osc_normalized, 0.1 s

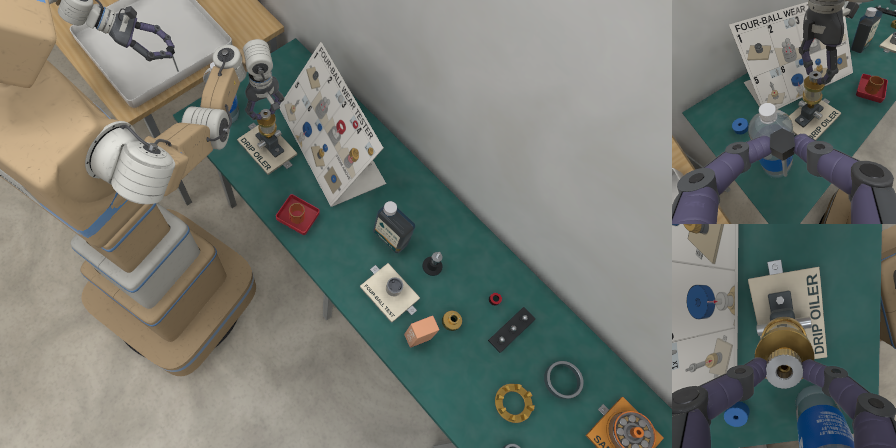R 474 -170 915, 0 0 -100, -90 44 0, 23, tips 0 -20 145, 0 20 146. L 405 88 1064, 43 -70 -58, -85 -52 0, 13, tips 0 14 146, 0 -16 146. Base. Camera -196 -831 2274, 34 20 -92, 58 -82 3

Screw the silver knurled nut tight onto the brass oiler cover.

[0.000, 0.000, 0.000, 0.000, 0.000, 0.000, 0.87, 0.000, -0.099, 0.045, 0.000, 0.137, 0.070, 0.000, 0.000, 0.000, 0.000, 0.000, 0.000, 1.00, 0.000, 0.000, 0.000, 0.000, 0.000, 0.000, 0.000, 0.000, 0.000]
